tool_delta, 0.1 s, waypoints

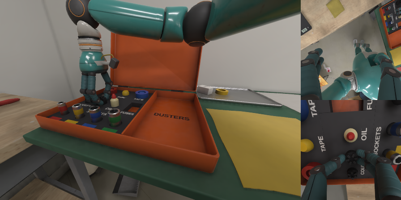R -168 130 323, 0 100 1, -28 1 -96, 25, tips 0 -21 146, 12 20 147, -12 21 147. L -295 -280 -119, 0 100 0, 73 0 68, 126, tips 0 75 145, 12 -74 147, -12 -74 147. Base. Head -43 23. Camera 1073, 0 39 92, 100 0 0

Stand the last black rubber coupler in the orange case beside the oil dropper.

R500500499500500500510t500494500i500507500m500506500 L499500500500500500500 B500500500 E502500
